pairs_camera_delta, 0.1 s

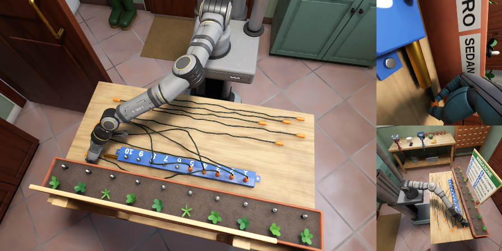R -383 116 934, -52 20 83, -28 88 -39, 1, tips 11 31 104, 13 51 105, 5 37 58. Base. Camera 892, -4 -41 -91

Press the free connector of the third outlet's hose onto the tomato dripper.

position x=+0 y=-1 z=+1 rotation rx=+0.2 ry=+0.1 rz=-0.1 grip=-1 thumb thumb_x=+5 thumb_y=+19 thumb_z=-8 index index_x=+4 index_y=-21 index_z=-9 middle middle_x=+0 middle_y=+0 middle_z=-2 | base forward=+0 left=+0 turn_left=+0.0
